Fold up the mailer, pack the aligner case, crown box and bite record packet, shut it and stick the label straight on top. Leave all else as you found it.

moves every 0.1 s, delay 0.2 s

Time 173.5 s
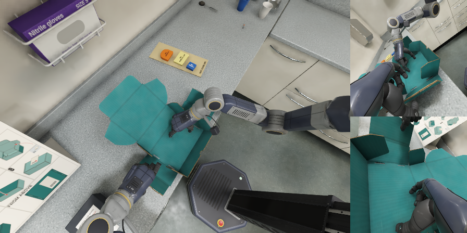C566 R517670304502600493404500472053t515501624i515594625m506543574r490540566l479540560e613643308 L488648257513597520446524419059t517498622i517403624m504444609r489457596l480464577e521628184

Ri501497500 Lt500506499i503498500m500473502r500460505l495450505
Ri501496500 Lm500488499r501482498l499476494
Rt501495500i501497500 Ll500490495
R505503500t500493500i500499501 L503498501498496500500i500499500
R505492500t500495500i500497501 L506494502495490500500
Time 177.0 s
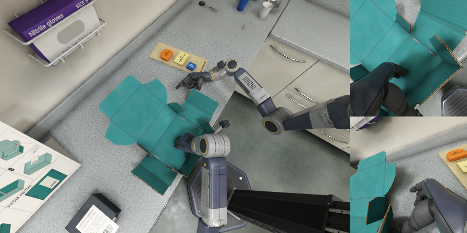C566 R524661353449552432423507564065t515492624i515600625m506543574r490540566l479540560e616643310 L529665285523595478569468435096t515513623i521396625m504397625r488393622l472396602e532638206

Lm499493501
R500499499 Lm499492501
hold
Lm500491500
hold
Lm500490500
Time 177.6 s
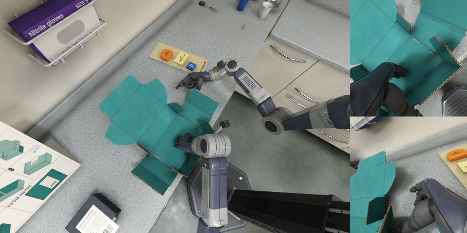C566 R524661353449552432423507564065t515492624i515600625m506543574r490540566l479540560e616643310 L529665285523595479569469435096t515513623i521396625m504397626r488393622l472396602e532638206

Lm499489500
hold
Rt500499500i500503499 Lm499488499
Rt500497499i500504499
Rt500496499i500505498 Lm500487498
hold
Lm500486498
hold
Lm499485497
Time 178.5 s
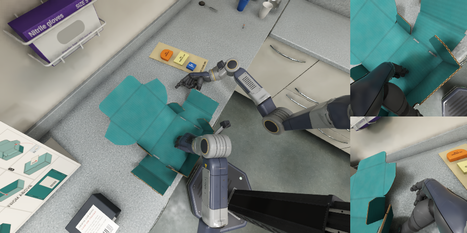C566 R524661353449552432423507564071t515488623i515605624m506543574r490540566l479540560e616643310 L529665285522595479569469435096t515513623i521396625m504396626r488393622l472396602e532638206

hold
hold
Lm500484497
hold
Lm500484497
Lm500483497
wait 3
Lm500482496
hold
hold
Lm499482496
Lm499481496
hold
hold
Lm500481496
hold
hold
Lm500480496
hold
hold
R499500500
hold
Rt500502501i500498501
R499501499 Lm500480495
R499502499t500504501i500496502
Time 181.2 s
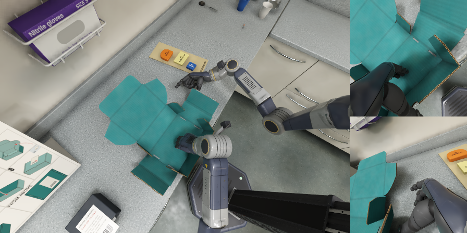C566 R524661353449552432423507564071t515488623i515605624m506543574r490540566l479540560e616643310 L530665285523595478569469435096t515513623i521396625m504394625r488393622l472396602e532638206

R498502499t500504501i500492502
R498502498i500496501
R498502498t500508502i500494501
R499503499t501521503i501485502m500500497r500500497l500500498 Lm500479495
R499503499t500502500i500503499m500500501r499500500l500499500
